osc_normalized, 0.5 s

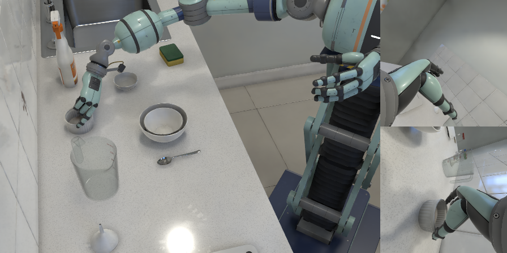R 545 -735 49, 43 -46 -78, 74 68 1, 56, tips 14 -2 125, 15 94 126, 6 43 67, -10 40 59. L 478 -58 437, 38 -91 -17, -92 -36 -14, 96, tips 15 12 123, 21 -106 124, 4 -106 125, -13 -107 122. Camera 1260 109 1018, -61 -37 -70, -52 86 -1

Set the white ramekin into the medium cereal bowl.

[-0.014, 0.035, 0.163, 0.006, -0.002, 0.036, 0.15, 0.000, 0.000, 0.000, 0.000, 0.000, 0.000, 0.000, 0.007, -0.021, 0.000, 0.006, -0.005, 0.000, 0.000, 0.000, 0.000, 0.000, 0.000, -1.00, 0.000, 0.000, 0.000, 0.000, 0.000, 0.000, 0.000, 0.000, 0.000, 0.000, 0.000, 0.000]
